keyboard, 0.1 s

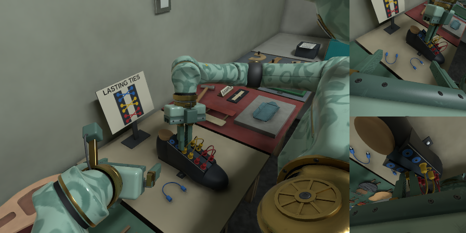R 13 444 515, -4 93 -35, 91 18 38, 10. L -109 358 353, 13 54 83, 99 0 -16, 110. Base. Camera 549, -2 55 83, 100 3 0

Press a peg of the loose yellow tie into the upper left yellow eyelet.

R> z15
